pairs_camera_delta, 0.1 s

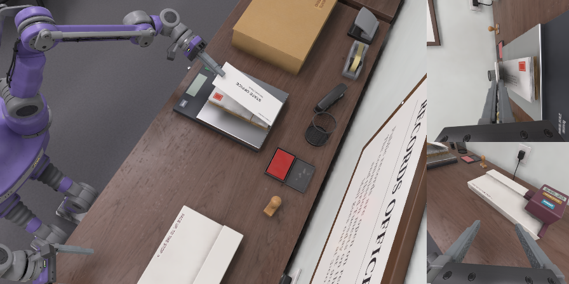R -316 323 1096, 69 25 68, 19 84 -50, 80. L 23 -224 1420, 72 69 6, -37 31 87, 3. Camera 1274, 10 -48 -87

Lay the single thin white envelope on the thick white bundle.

R: position x=+0 y=+0 z=+0 | L: rotation rx=+0.0 ry=+0.1 rz=-0.1 grip=+40
